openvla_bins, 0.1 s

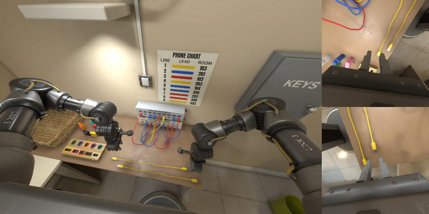R 176 333 614, 0 70 72, 13 -71 69, 22. L -243 230 633, -3 65 76, -2 76 -65, 24. Base. Camera 1571, 0 -70 -72

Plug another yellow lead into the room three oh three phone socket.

128 132 132 128 128 128 52 115 139 132 126 124 139 55 128 128 128
